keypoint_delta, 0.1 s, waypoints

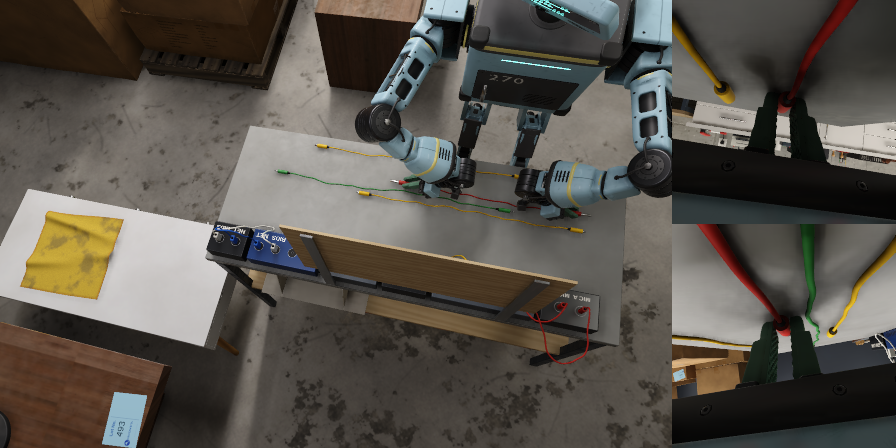R 66 1424 675, -74 64 20, -25 1 -97, 14. L 552 1425 553, 74 65 -17, 24 -1 97, 13. Base. Camera 1441, -11 93 35, 99 11 0

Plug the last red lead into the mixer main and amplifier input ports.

R500500501497500486504500512 L501501501495500486501500511 B500500500
